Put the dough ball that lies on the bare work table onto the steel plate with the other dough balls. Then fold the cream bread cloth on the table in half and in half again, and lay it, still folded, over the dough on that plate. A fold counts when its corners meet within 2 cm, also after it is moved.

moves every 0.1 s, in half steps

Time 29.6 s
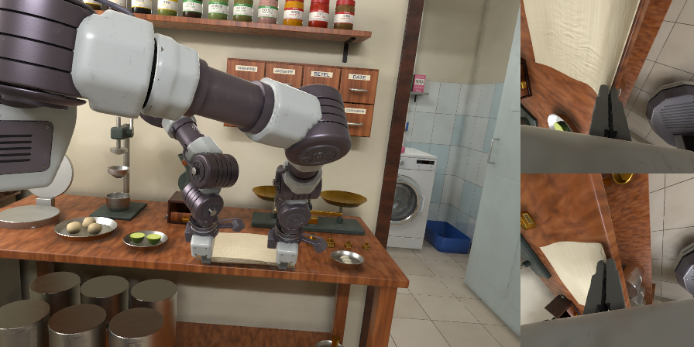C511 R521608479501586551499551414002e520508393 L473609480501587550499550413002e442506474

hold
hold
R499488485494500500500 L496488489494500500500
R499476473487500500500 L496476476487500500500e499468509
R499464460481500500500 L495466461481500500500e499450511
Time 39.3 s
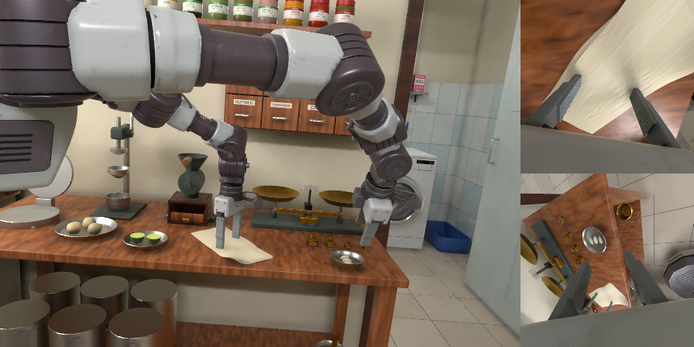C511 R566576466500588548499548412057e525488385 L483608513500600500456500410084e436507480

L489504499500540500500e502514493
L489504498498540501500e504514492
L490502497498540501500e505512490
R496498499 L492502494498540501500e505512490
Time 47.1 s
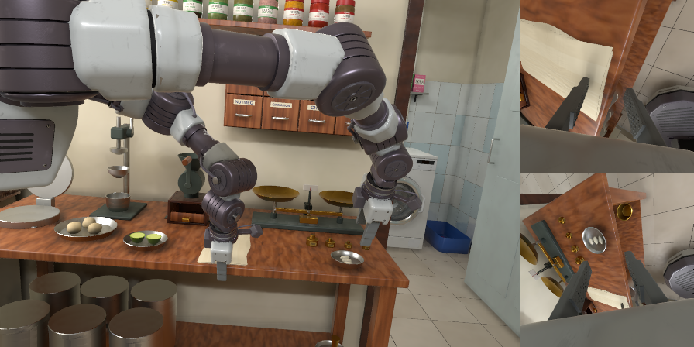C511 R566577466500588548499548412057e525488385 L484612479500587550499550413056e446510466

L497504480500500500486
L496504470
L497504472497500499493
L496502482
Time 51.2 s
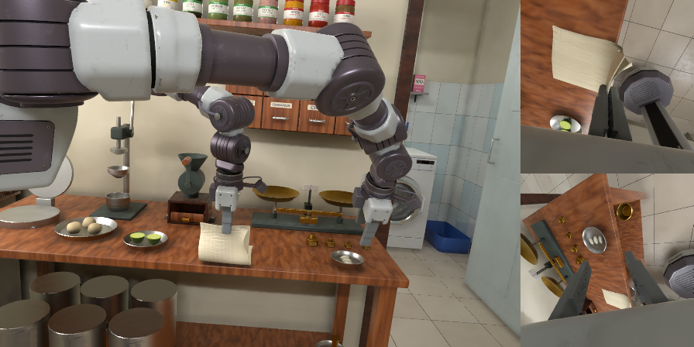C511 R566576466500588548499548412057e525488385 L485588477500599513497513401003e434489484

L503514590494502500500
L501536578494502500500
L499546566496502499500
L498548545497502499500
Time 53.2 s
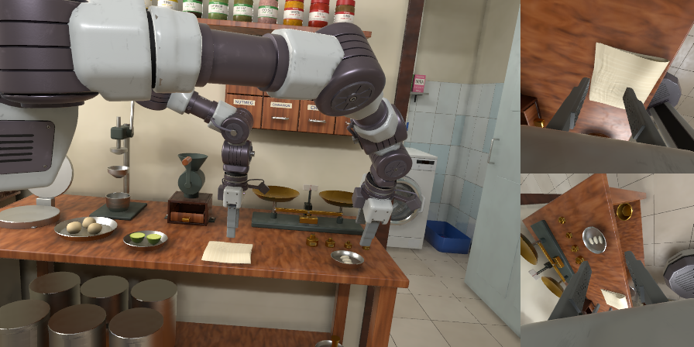C511 R566577466500588548499548412057e525488385 L486597505500600507493507400061e433497485

L496484518500514500508
L496486506500524500500e507486496
L494492489500534500500
L495498479498540501500
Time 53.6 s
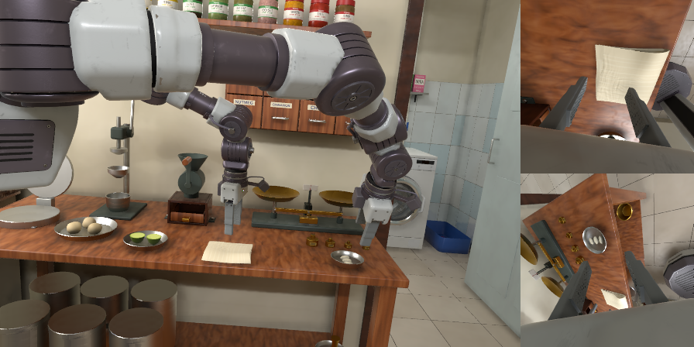C511 R566577466500588548499548412057e525488385 L486595505501600506475506403065e433494485

L495498479498540501504
L495498480498538501500
L495498479498538501500
L494500477499538503500e504506494
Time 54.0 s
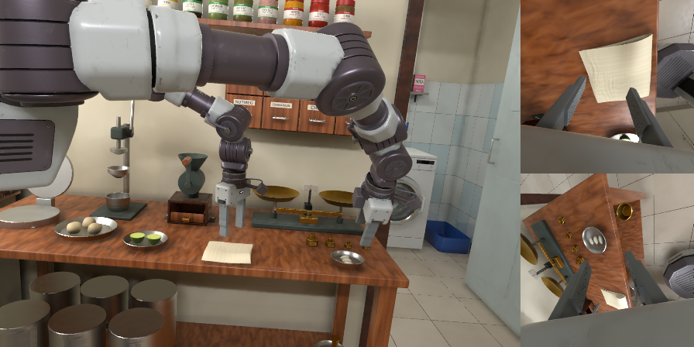C511 R566577466500588548499548412057e525488385 L486595501502600505450505414069e432492486

L495498479499540503503e505512496
L495498479498540501500
L495498480498540501500
L495498480498538501500
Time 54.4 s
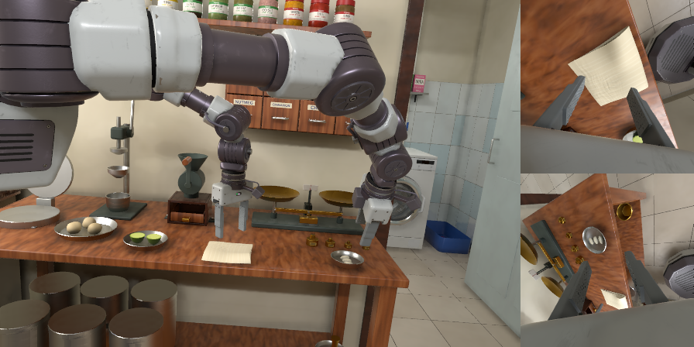C511 R566577466500588548499548412057e525488385 L486595497502600503428503431072e431492487

L497498480498538501503
L497498478498538501500
L497498478501540502500e508508493
L495498479501540502500e509506495
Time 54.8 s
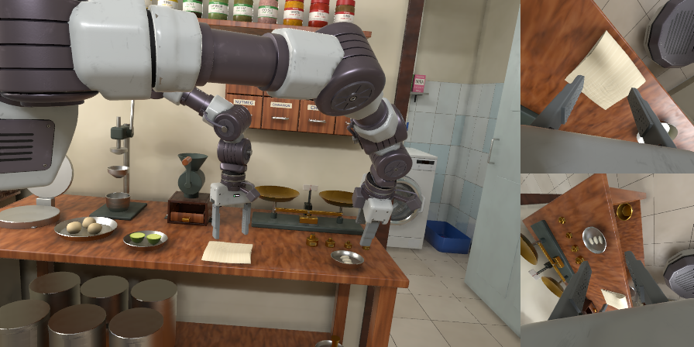C511 R566576466500588548499548412057e525488385 L486595493501600502411502454075e432490486

L495498480498540501503
L495498480498538501500
L497498478498538501500
L496498476499540503500
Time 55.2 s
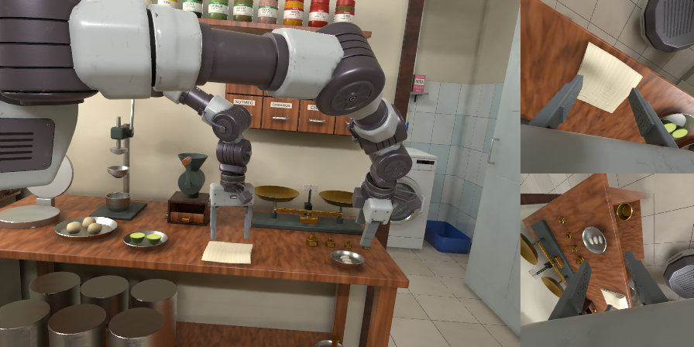C511 R566577466500588548499548412057e525488385 L486595489501600501402501479078e432489486

L495498479499540503503
L495498480498534501500e504508494
L495498485498524501500e503516501
L495498491500514500500e502514499
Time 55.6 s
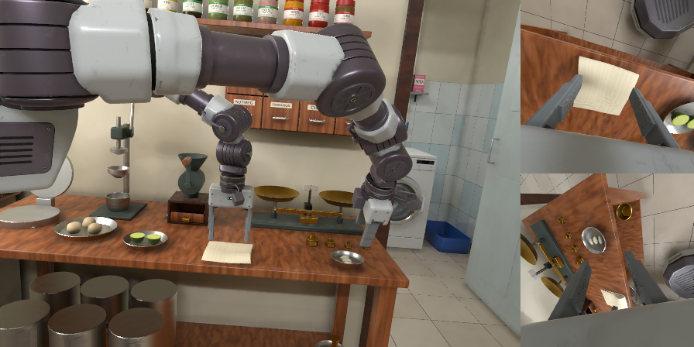C511 R566577466500588548499548412057e525488385 L485595486500600500400500500081e433489486

L497498497
hold
hold
hold
L496514499
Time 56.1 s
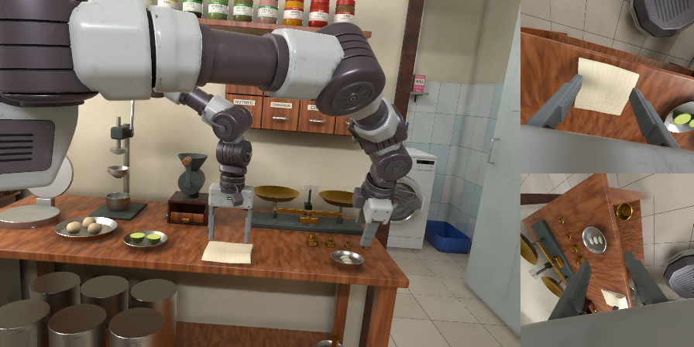C511 R566577466500588548499548412057e525488385 L485595486500600500400500502081e433490486

L492530501
L488540502
L491538505
L494532508
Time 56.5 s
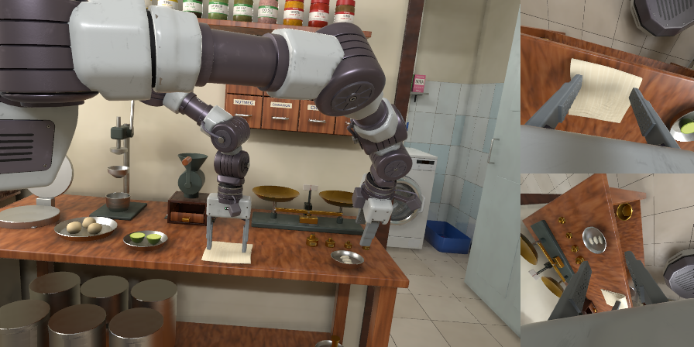C511 R566577466500588548499548412057e525488385 L484603486500600500400500502081e433495485

L496526512
L496520514
L496520512500502500500
L492514509500512500500e501526496
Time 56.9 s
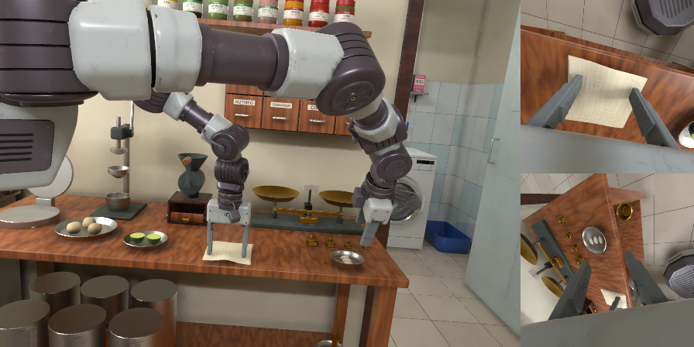C511 R566576466500588548499548412057e525488385 L484607489500600500400500503080e433499484

L489508510500524500500
L485508511500534500500
L483508512501540502500e496512501
L479506513501542504500
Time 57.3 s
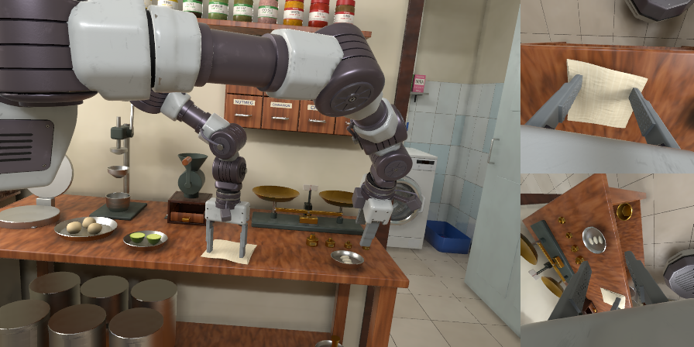C511 R566577466500588548499548412057e525488386 L483607491501600500403501526081e431499486

L479506512501540504500
L478508510501542502500e501508502
L480508509501542502500e496512501
L480508509501542502500
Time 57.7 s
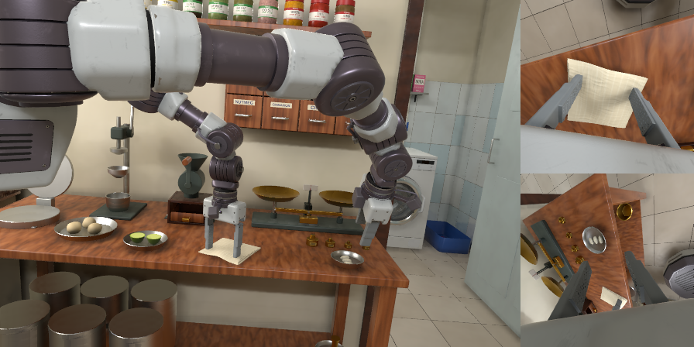C511 R566576466500588548499548412057e525488385 L481607493501600500415501552081e429499488

L480508509501542504500
L479506507501542504500e496510499
L481506506501542504500
L480508505501540502500
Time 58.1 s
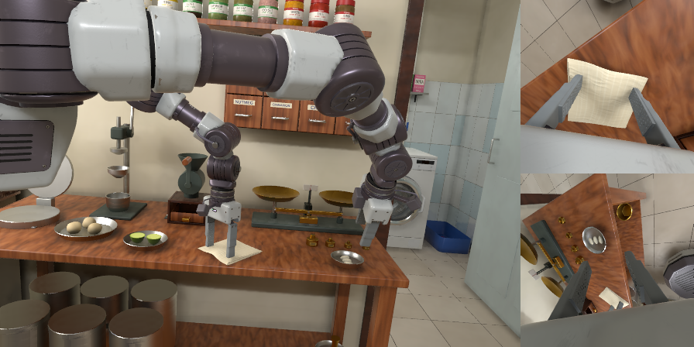C511 R566577466500588548499548412057e525488385 L479607494501600499433501574081e428499490

L480506505503542501500
L479506505503542501500e495510504
L480506505501542502500
L480508503501542502500
